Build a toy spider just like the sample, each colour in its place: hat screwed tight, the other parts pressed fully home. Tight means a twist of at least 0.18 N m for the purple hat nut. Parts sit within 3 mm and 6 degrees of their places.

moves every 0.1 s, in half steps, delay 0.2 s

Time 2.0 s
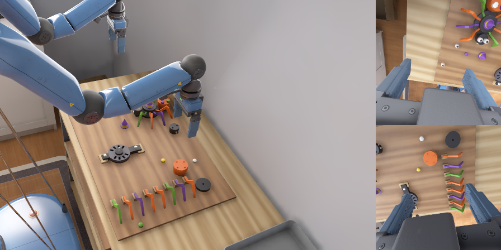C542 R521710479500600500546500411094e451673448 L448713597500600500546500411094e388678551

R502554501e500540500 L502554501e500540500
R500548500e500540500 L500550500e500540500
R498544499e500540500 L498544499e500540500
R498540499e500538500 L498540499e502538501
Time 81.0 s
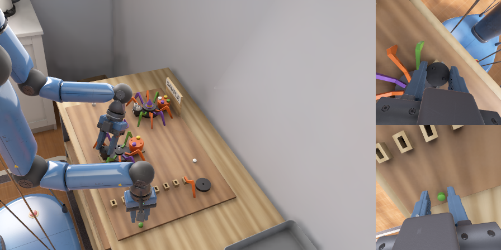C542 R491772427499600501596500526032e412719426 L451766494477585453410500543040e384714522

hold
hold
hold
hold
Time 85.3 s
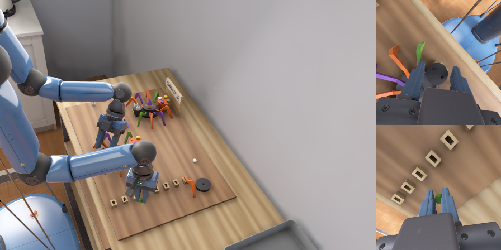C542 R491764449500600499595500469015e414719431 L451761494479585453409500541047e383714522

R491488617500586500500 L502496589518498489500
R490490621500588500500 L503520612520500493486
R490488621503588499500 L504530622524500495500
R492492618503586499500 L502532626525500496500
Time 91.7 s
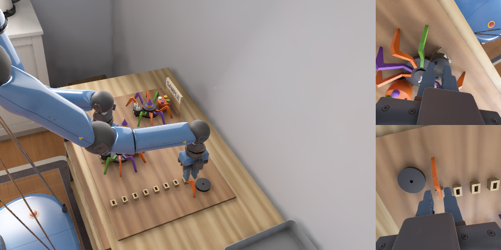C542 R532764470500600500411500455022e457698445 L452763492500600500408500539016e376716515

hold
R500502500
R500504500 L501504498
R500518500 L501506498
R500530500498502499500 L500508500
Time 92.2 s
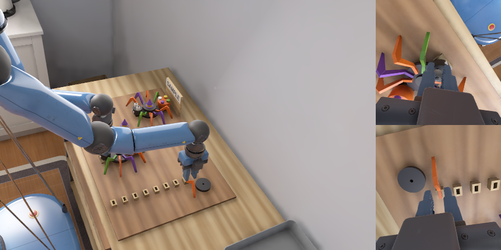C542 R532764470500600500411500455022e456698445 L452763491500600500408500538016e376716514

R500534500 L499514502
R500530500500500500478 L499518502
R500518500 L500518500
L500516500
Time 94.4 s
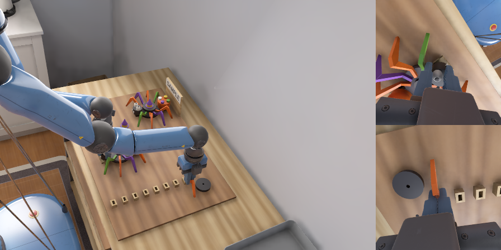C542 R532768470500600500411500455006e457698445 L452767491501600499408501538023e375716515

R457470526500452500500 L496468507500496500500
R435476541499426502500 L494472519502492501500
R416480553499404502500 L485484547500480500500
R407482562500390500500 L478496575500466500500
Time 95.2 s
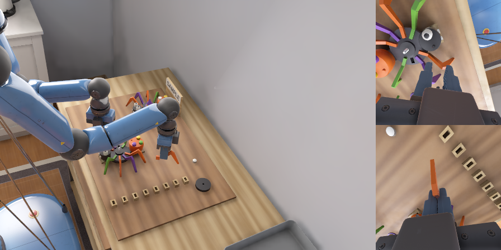C542 R505756487501600500501500400006e437710447 L446759510501600499400501508023e369718519

R402486562499386502500 L465518618502444501500
R404488563501386503500 L465522618502444501500
R403494564501386503500 L464524620502446501500
R405504561499390502500 L464530620502446501500
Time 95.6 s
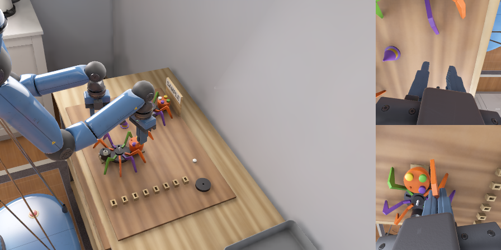C542 R480752503501600500584499446006e424714449 L437762540500600499408500461033e360720524

R421536549500410500500 L466536616502446501500
R441566538502434501500 L469538607502452501500
R467572521502460501500 L478532579502464501500
R489564507502484501500 L486522552502476501500
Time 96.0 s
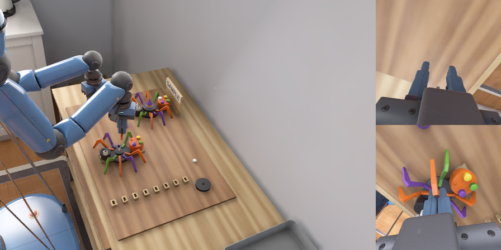C542 R463759514500600500599500512006e417715450 L429769565500600499430499428033e359719527

R497540501500496500500 L494512527503488499500
hold
hold
hold
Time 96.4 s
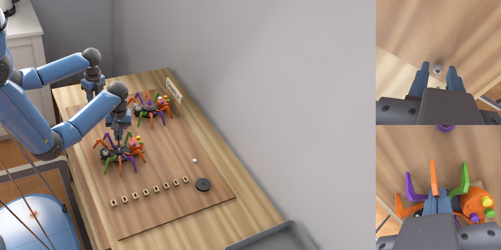C542 R461767515500600500598500520006e416716449 L427772572500600499439500421033e360719528

R500506500 L500512500502500501500
R502510501502502501500 L502522501
R503514499 L503524499
R501518498 L503518499500500500467
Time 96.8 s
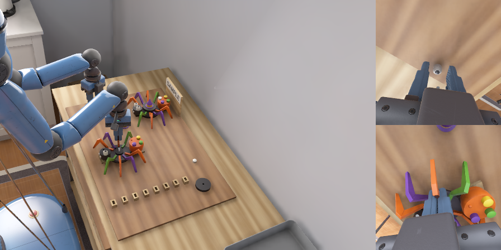C542 R461768515500600500598500519006e416716449 L427774572500600500439500421033e360719528

R498518499 L500512500
R500516500
R500510500
hold
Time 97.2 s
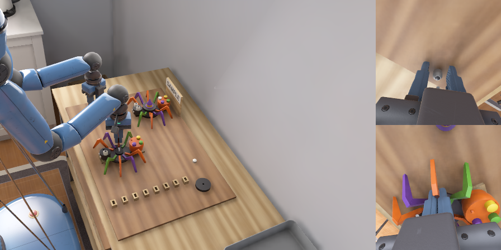C542 R461771515500600500598500519006e416716449 L427777572500600500439500421028e360719528

hold
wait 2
R500506500500500500515
R500504500500500500507
hold
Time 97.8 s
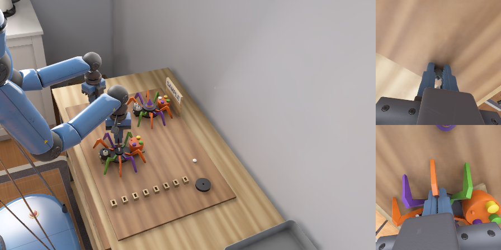C542 R461771515500600500598500519006e416716449 L427777572500600500439500421016e360719528

L500502500
hold
R500498500
R500488500
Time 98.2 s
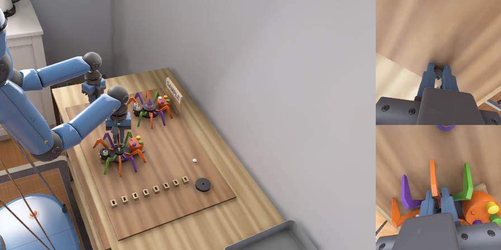C542 R461772515500600500598500519013e416716449 L427777572500600500439500421016e360719528

R500476500 L501500498500498500500
R500462500 L503490490500490500500
R504450500500502500500 L508476474500478500500
R523456497502508501500 L516460444500452500500
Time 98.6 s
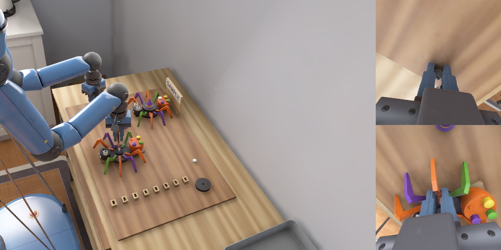C542 R461767515500600500598500519013e416716449 L427776572500600500440500420016e360719528

R543470493506516501500 L524450417500428500500
R567486488511524502500 L529456406500418500500
R586498487512530500500 L530468404497416501500
R595502487512534500519 L530478404497414501500
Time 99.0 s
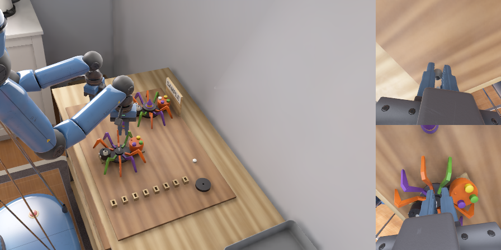C542 R470758513500600505600500507013e420715450 L432765555500600501486501401016e359720525

R598504487513536498500 L530486404498412499500
R599506485513536498500 L530490404498414499500
R599510483514536496500 L530492404498414499500
R601516484515536495500 L529492401498414499500
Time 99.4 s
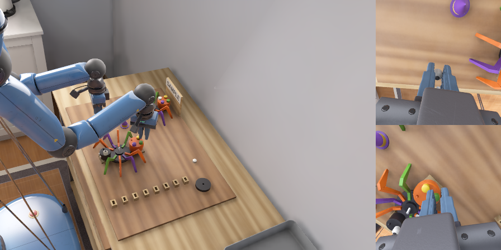C542 R489759511502599513599500484013e427712451 L438761537500600501543501410016e360719524

R601522484513536494500 L529492401498414499500
R606526485513538494500 L531492402497412501500
R611532483514540492500 L530496407497414501500
R614538482513540489500 L524506422498430499500
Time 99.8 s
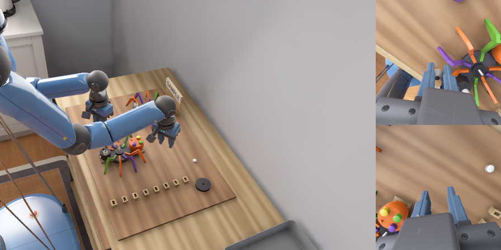C542 R512762507510597522590500457032e438708451 L444759515500600501590500456016e366719521

R605538482511538488500 L518516441498450499500
R579530487508528491500 L509526468498472499500
R548520493506518494500 L503528490
R520510498 L500518500500498500500
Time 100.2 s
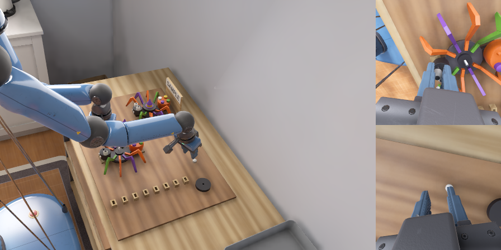C542 R538770503524594526573500431032e454698453 L449762499500600500600500503016e373717517

hold
hold
hold
hold
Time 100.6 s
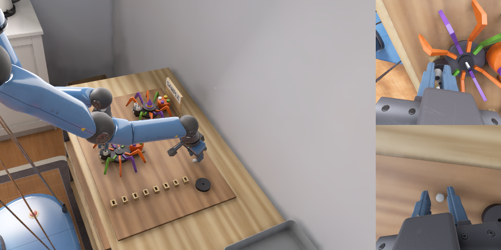C542 R540771503526593526570500429032e456696453 L449764499500600500600500504016e372717517

R501504503
R501504503
hold
hold
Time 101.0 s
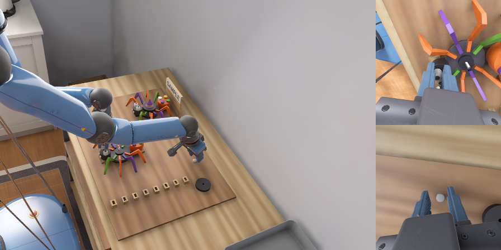C542 R540772503526593526570500429032e455696453 L450764499500600500600500504016e372717517

R501510498 L499506502
R501518498 L499510502
R501520498 L499516502
R500518500498502499468 L500518500
L500518500
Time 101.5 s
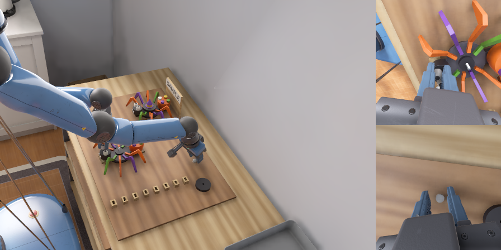C542 R540773503526593526570500429032e456695454 L449764499500600500600500504016e372717517

R500504500500500500500 L500516500
L500516500
hold
hold
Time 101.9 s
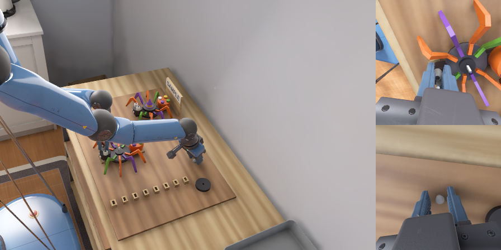C542 R540775502527593526570500429025e457695454 L449766499500600500600500504016e372717517

R503506502
hold
hold
hold
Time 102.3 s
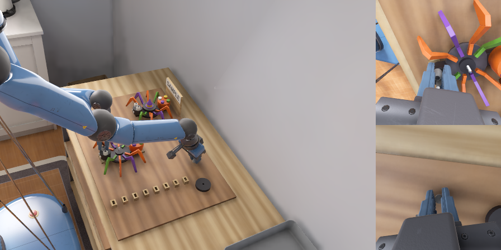C542 R540775502527593526570500429015e457694454 L449766499500600500600500504016e372717517

hold
hold
R504506500
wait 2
L500512500
L500508500500500500514
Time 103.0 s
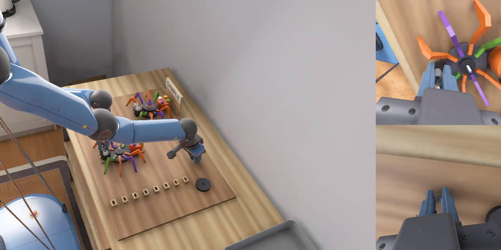C542 R540775503527593526570500429015e457694454 L449766499500600500600500504016e372717517

L500506500500500500507
hold
hold
hold
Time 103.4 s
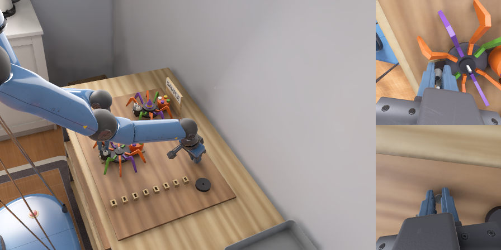C542 R540775503526593526570500429015e457694454 L449766499500600500600500504022e372717517

L500502500
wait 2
L502500501
L500482500
L501464503
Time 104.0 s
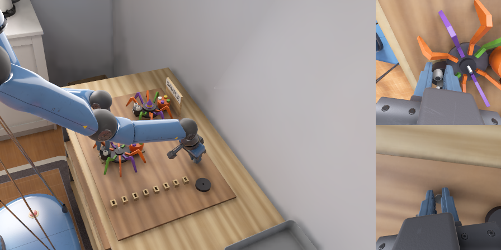C542 R540775503527593526570500429015e457694454 L449767500500600500600500504023e372717517

R497496501 L504458516500498500500
R489486503500498500500 L507464536499494502500
R467472506500494500500 L510478563501490503500
R441458510500490500500 L512492588502486501500
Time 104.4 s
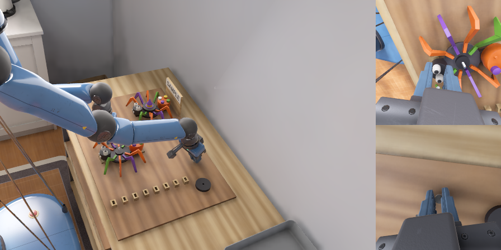C542 R539774503526593526570500429015e455697454 L450758504500600499600500506023e373717518

R412454517500486500500 L514496605501482498500
R389456521500482500500 L516498617501480498500
R374462522500480500500 L519498624500480500500
R374470522501480503500 L519498624502480501500
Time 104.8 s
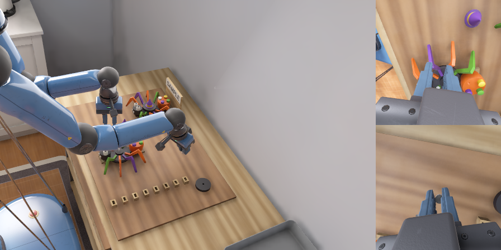C542 R524764505525593528576499435014e443706450 L453756523500600499599500517023e375717522

R374478522501480503500 L519498619502480501500
R374484522499480502500 L517498611503482499500
R382496520499482502500 L514498589503486499500
R398508517502484501500 L508500558500490500500
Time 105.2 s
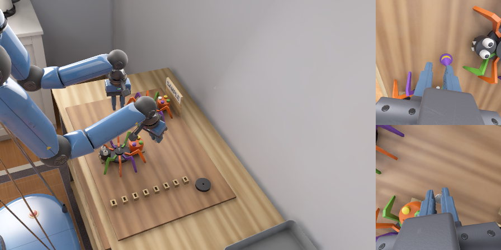C542 R496757510520593531585499447014e424715444 L457755550500600499595501532023e381715529

R426518513502488501500 L504500530
R458524508 L502502508
R482520503499496502500 L502502501503500499500
hold
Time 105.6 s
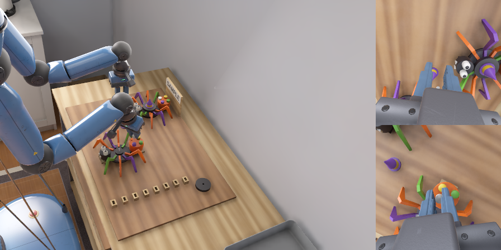C542 R477759513517593533590499456014e412718438 L458755561500600499593501538023e385712535

hold
hold
hold
hold
hold
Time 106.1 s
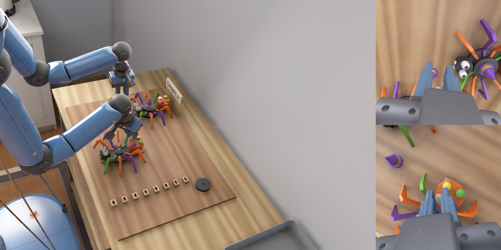C542 R476761514516593533590500457014e411719438 L459755561500600500593500538023e385713534

R498500499
hold
hold
R498506499
R498510496
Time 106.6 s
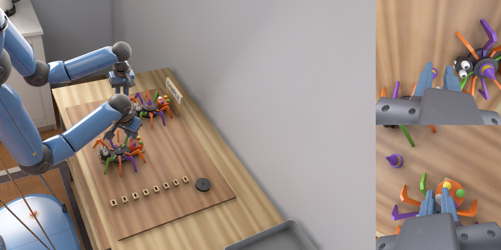C542 R476760514516593533590500457014e411719438 L459755561500600500593500538023e385713534

R499514497503500499500
R501516498
R498516499
R500516500
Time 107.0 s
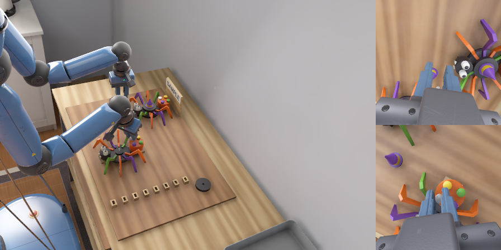C542 R475762513516593534590500457014e410719437 L459755561500600500593500538023e385713534

hold
hold
hold
R500510500
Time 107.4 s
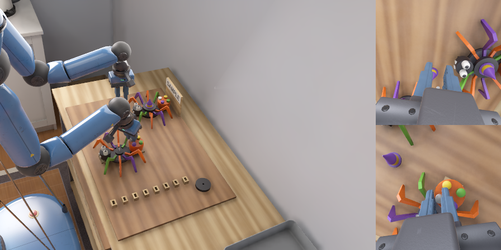C542 R475763513517592534590499457014e410719436 L458754561500600500593500538023e385712534

R500506500499500502514
R500506500497500501507
hold
R499504502
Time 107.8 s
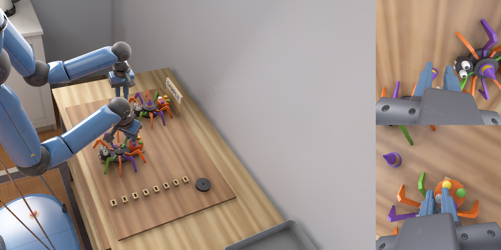C542 R475763513516593534590500457014e410719437 L458755561500600500593500538023e385713534

hold
hold
hold
hold
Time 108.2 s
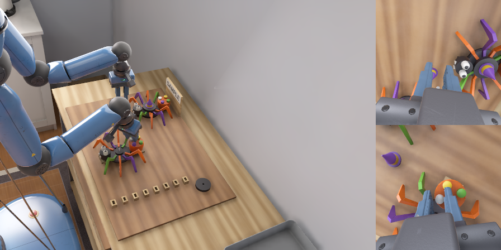C542 R475763513516593533590499457021e410719437 L459755561500600500593500538023e385713534

R500500500
R500490500
R501478498
R508474493500504500500
R520476489499508502500
R547486474496516502500
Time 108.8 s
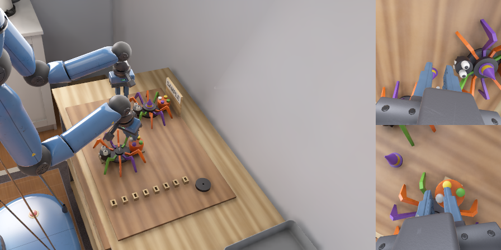C542 R475760513516593533590499457021e411719437 L459755561500600500593500538023e385713534

R574500459496524502500
R594510448495532504500
R607514439494538503540
R610516436493538505540
